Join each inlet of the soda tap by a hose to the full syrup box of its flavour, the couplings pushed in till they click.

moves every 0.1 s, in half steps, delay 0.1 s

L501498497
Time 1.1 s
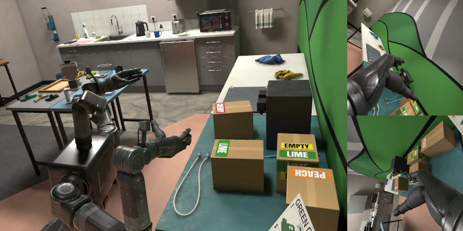C525 R483615466505494600592540498096t515488623i521606624m504606625r487607622l472604602e448686409 L438603589590489457459512410096t515512623i521394624m504394625r487393622l472396602e373665643

R499494498 L499494498
R496484498e489484491 L497486499e496488501
R496470498e480470485 L494474499e492476503
R494460499e474458487 L492460498e488462504
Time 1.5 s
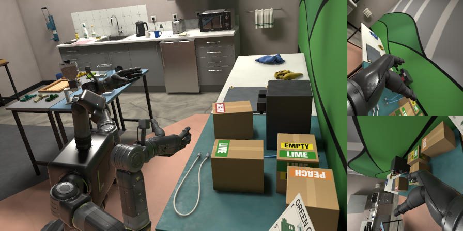C525 R483613466505494600592539498096t515488623i521606624m504606625r487607622l472604602e448685409 L437601589590489457459512410096t515512623i521394624m504394625r487393622l472396602e373664643

R496454498499500498500e476452490 L483448500499500496500e481456501
R499444498e478444493 L471434503500500493500e476454500
R502448499e479446495 L468436503500500493500e478456500
R502450499e481448496 L471438503498500494500e481456501
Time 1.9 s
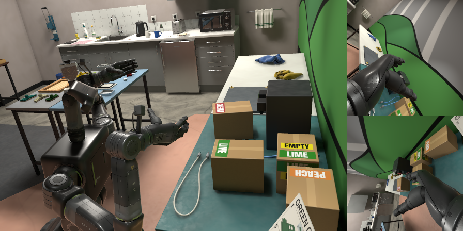C525 R482602467505494600592539498096t515488623i521606624m504606625r487607622l472604602e443674406 L432589590589486457459514410096t515512623i521394624m504394625r487393622l472396602e369655643

R502458499e483454497 L477446501499500496500e487460502
R503460498e484458499 L480450502499500496500e488462501
R503460498e484458499 L481452501499500496500e489462502
R503458498e484454499 L481450501499500496500e489460502
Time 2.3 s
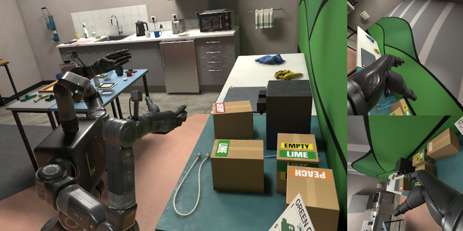C525 R482593467505494600592539498096t515488623i521606624m504606625r487607622l472604602e439664406 L427578591589482457459514410096t515512623i521394624m504394625r487393622l472396602e365646643

R503458498e486454497 L481450501499500496500e489460502
R503456498e486454497 L483448500499500496500e489460502
R505456497501500502500e489454498 L486448500499500496500e491458501
R505458497e489456498 L488452501e494460502
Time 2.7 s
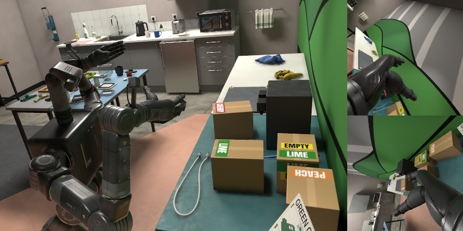C525 R482584467505494600592539498096t515488623i521606624m504606625r487607622l472604602e436654406 L423567591588479457460515410096t515512623i521394624m504394625r487393622l472396602e363637644

R506462498e490458500 L490454500e494462502
R504460499e492458498 L492454498501500497500e494460502
R503462498e491458497 L492454498e494462502
R505462497e491460497 L493456500e496462501
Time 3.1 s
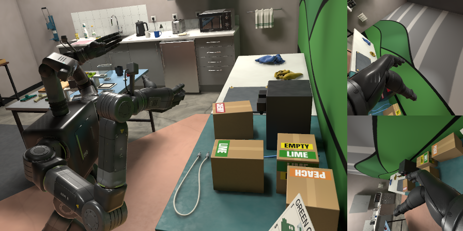C525 R482575467505494600592539498096t515488623i521606624m504606625r487607622l472604602e435644405 L420558592588477458460516410096t515512623i521394624m504394625r487393622l472396602e361629644

R505462497e491458497 L494458499499500498500e498462501
R503470498e489464495 L499466498e505468504
R503480498e491476494 L502476499e504478502
Re494488495 Le501490502
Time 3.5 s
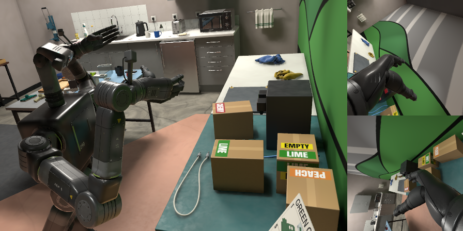C525 R483568466505494600592539498096t515488623i521606624m504606625r487607622l472604602e432636405 L419550592587476458460516410096t515512623i521394624m504394625r487393622l472396602e361621645

hold
R502498499
hold
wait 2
B501505498
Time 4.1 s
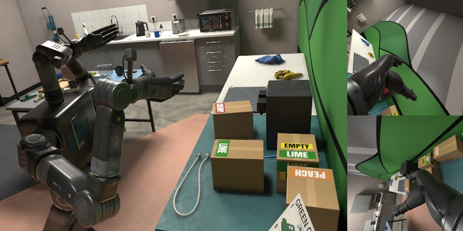C525 R483568466505494600592539498096t515488623i521606624m504606625r487607622l472604602e432635404 L419549592587476458460516410096t515512623i521394624m504394625r487393622l472396602e361620645

B504515493
B508527488
L509502513 B510538484
B513547480
